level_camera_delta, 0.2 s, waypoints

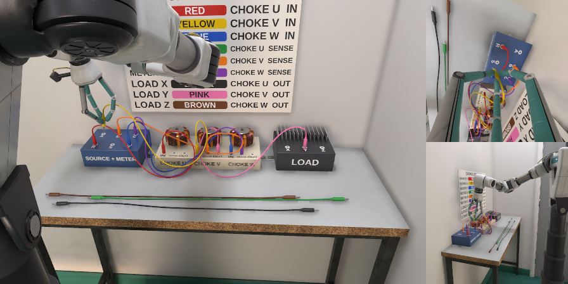R -360 438 932, 6 98 21, 30 -22 93, 6, tips 0 -12 198, 7 5 199, -7 4 199. Base. Camera 616, -2 50 87, 100 3 0

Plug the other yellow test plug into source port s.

R501521516512482497494t500511496i485490493m515493494 B500500500
